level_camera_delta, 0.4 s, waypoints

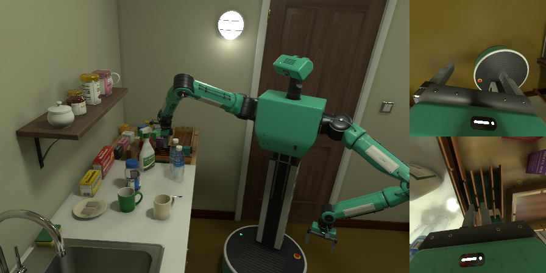R -204 803 1641, 0 100 0, 2 0 100, 15. L 647 1065 1102, 0 100 0, -89 0 45, 110. Base. Camera 1804, 2 41 91, 100 -6 0

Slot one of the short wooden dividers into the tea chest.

R500559498500500500500 L500500501 B500500500
